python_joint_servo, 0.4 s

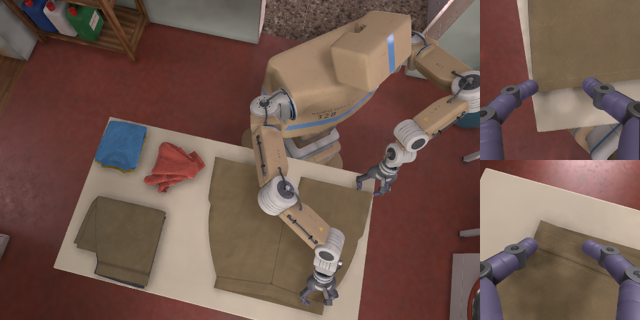R joints 112 26 -123 62 -58 -8 -117, 652 -387 76, 56 -26 -79, -42 -91 0, 45, tips 0 -31 145, 0 30 146. L joints 125 -3 -111 99 -52 11 -119, 404 -24 77, 24 -24 -94, -70 -71 0, 45, tips 0 31 146, 0 -30 147. Torso joints 391. Base. Camera 391 -554 1263, -24 13 -96, 44 90 0
right.servo_j([1.950, 0.446, -2.143, 1.082, -1.004, -0.139, -2.042])
right.gripper.move(0.045)
right.move_thumb(0.000, -0.031, 0.145)
right.move_index(0.000, 0.030, 0.146)
left.servo_j([2.186, -0.051, -1.938, 1.722, -0.910, 0.185, -2.074])
left.gripper.move(0.045)
left.move_thumb(0.000, 0.031, 0.146)
left.move_index(0.000, -0.030, 0.147)
torso.move(0.391)
base.move(0.000, 0.000, 0.000)

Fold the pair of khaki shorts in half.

right.servo_j([1.933, 0.440, -2.147, 1.065, -0.989, -0.140, -2.047])
left.servo_j([2.168, -0.058, -1.948, 1.717, -0.903, 0.168, -2.077])
left.move_index(0.000, -0.031, 0.147)
